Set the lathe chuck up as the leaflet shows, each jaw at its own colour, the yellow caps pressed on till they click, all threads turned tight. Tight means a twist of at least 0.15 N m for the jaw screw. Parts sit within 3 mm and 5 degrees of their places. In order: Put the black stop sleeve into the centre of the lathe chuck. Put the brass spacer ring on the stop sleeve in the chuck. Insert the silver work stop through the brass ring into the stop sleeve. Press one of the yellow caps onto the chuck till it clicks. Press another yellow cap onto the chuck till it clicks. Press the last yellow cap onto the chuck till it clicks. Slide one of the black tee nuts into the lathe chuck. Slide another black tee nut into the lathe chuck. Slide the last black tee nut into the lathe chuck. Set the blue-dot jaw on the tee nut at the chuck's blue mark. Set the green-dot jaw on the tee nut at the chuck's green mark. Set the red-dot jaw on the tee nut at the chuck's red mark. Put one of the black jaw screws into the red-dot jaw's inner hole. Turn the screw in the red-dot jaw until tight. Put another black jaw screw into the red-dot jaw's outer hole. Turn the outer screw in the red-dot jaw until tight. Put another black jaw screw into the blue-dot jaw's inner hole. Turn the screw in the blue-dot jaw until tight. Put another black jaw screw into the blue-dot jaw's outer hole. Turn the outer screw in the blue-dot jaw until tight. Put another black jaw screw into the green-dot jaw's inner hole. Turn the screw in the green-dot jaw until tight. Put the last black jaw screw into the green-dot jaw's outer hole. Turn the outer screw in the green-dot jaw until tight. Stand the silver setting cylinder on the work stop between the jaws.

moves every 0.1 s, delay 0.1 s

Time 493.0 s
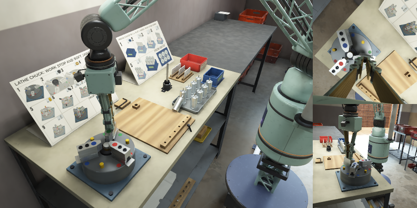C536 R456639407500600500510500600010e554495436

R500499500500541500500
R500499500500541500500
R500499500500541500500
R500499500500541500500
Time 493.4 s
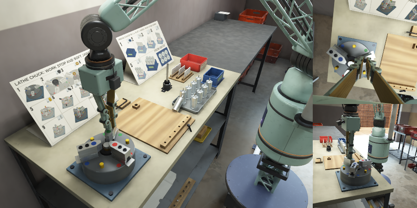C536 R456639407500600500565500576010e554495436

R500499500500541500500
R500499500500541500500
R500499500500541500500
R500499500500542500500
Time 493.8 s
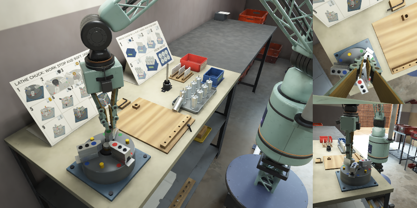C536 R456639407500600500597500526010e554495436

R500499500500541500500
R500499500500541500500
R501499499500541500500
R501499499500541500500
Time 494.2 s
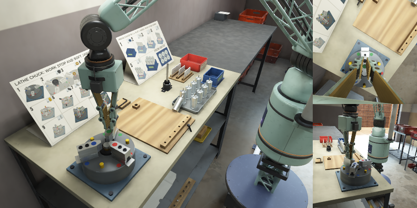C536 R456639407500600500594500466010e554495436

R500499500500537500500
R500499500500523500500
hold
R500499500500501500500
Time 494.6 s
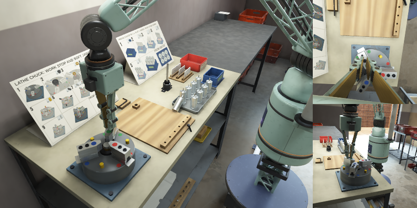C536 R456639407500600500577500436010e554495436

hold
R500499500500500500510
R500499500500500500507
hold
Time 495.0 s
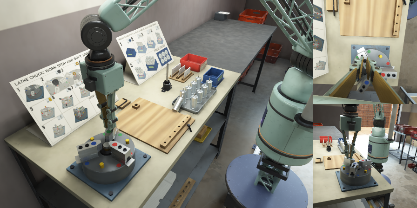C536 R456639407500600500577500436013e554495436

hold
hold
R500500500
R500499500500496500500
R500499500500481500500
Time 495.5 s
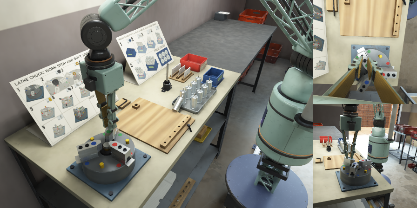C536 R456638407500600500578500437018e554495436

R500499500500467500500
R500500500500460500500
R500500500500459500500
R500500500500458500500
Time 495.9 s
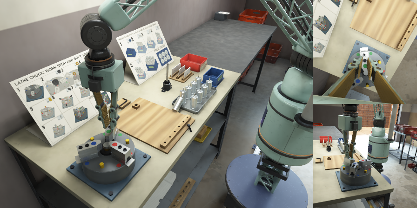C536 R456638407500600500599500485018e554495436

R500500500500458500500
R500500500500459500500
R500500500500459500500
R500500500500459500500
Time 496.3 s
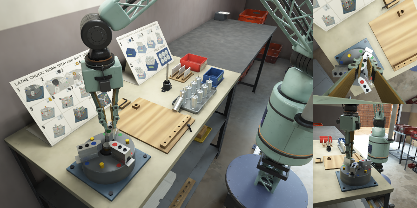C536 R456638407500600500589500545018e554495436

R500500500500459500500
R500500500500459500500
R500500500500459500500
R500500500500459500500
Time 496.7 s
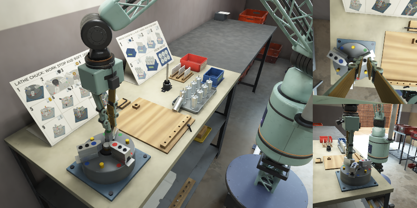C536 R456638407500600500548500588018e554495436

R500500500500459500500
R500500500500459500500
R500500500500459500500
R500500500500459500500
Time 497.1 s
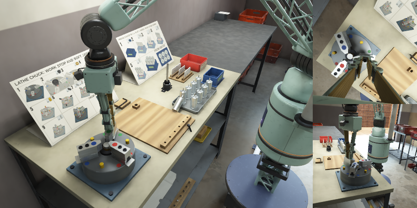C536 R456638407500600500490500599018e554495436

R500500500500459500500
R500500500500459500500
R500500500500459500500
R500500500500459500500
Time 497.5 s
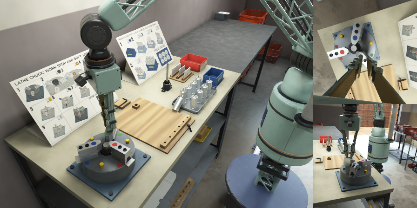C536 R456638407500600500435500576018e554495436

R500500500500459500500
R500500500500459500500
R500500500500459500500
R500500500500459500500
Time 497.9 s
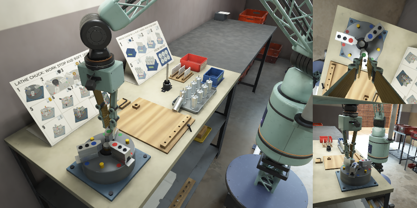C536 R456638407500600500406500533018e554495436

R500500500500459500500
R500500500500459501500
R500500500500459501500
R500500500500459500500
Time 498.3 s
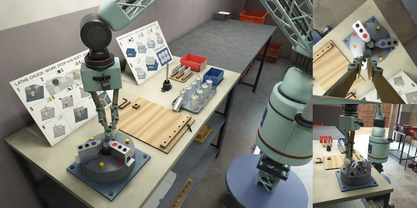C536 R456638407500600500406500466018e554495436

R500500500500459500500
R500500500500458500500
R500499500500459500500
R500500500500459500500
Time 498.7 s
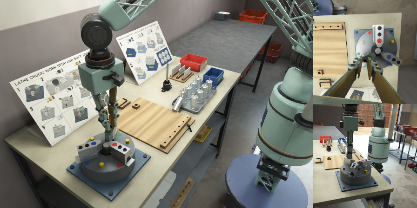C536 R456638407500600500442500419018e554495436

R500501500500465500500
R500502500500481500500
hold
R500502500500500500500
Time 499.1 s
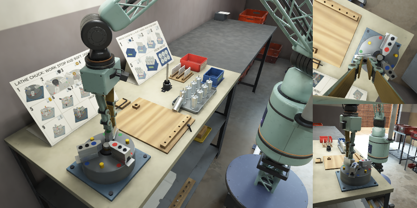C536 R456639407500600500471500404018e554495436

hold
R500500500500500500482
hold
hold
hold
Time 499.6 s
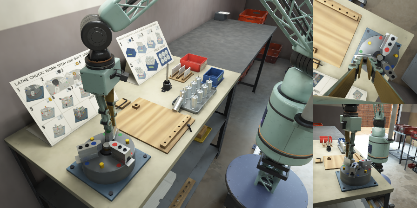C536 R456639407500600500471500404011e554495436

hold
hold
R500500500500507500500
R500500500500522500500
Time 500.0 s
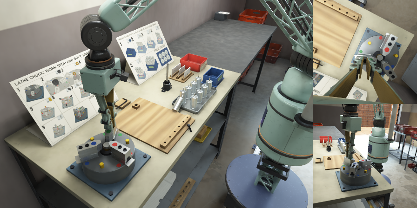C536 R456639407500600500470500404010e554495436

R500500500500535500500
R500500500500541500500
R500500500500541500500
R500500500500541500500
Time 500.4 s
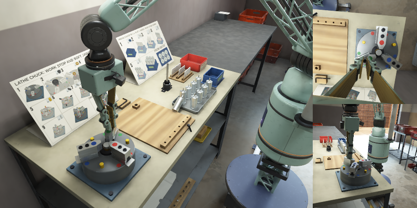C536 R456639406500600500428500431010e554495436

R500500500500541500500
R500500500500541500500
R500500500500541500500
R500500500500541500500
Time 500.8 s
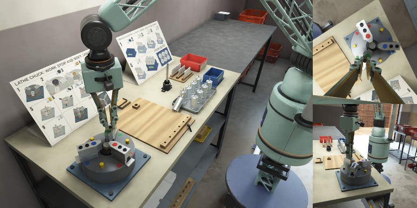C536 R456639406500600500401500484010e554495436

R500500500500541500500
R500500500500540500500
R500500500500540500500
R501500500500541500500
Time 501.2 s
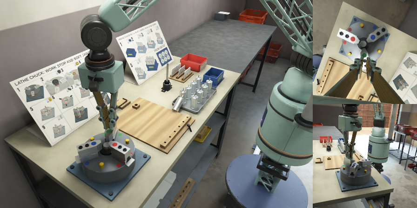C536 R456639406500600500409500542010e554495436

R501500500500542500500
R500500500500541500500
R500500500500541499500
R500500500499541499500
